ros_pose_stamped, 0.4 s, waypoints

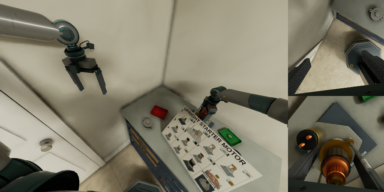R 695 -348 954, 0 0 -100, -100 2 0, 90. L 469 372 1290, 0 0 -100, 0 -100 0, 128. Base. Camera 138 18 1613, 72 16 -68, 21 -98 0
right_pose: {position: {x: 0.6948, y: -0.3475, z: 0.9544}, orientation: {x: -0.699, y: 0.716, z: 0.001, w: 0.000}}
right_gripper: {position: 0.0898}
left_pose: {position: {x: 0.4690, y: 0.3715, z: 1.2895}, orientation: {x: 1.000, y: 0.000, z: -0.001, w: 0.001}}
left_gripper: {position: 0.1280}
base: {forward: 0.0000, left: 0.0000, turn_left: 0.000}

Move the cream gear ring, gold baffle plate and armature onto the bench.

right_pose: {position: {x: 0.6952, y: -0.3478, z: 0.9509}, orientation: {x: -0.698, y: 0.716, z: 0.000, w: 0.001}}
right_gripper: {position: 0.0498}
left_pose: {position: {x: 0.4692, y: 0.3714, z: 1.2896}, orientation: {x: 1.000, y: 0.000, z: 0.000, w: 0.001}}
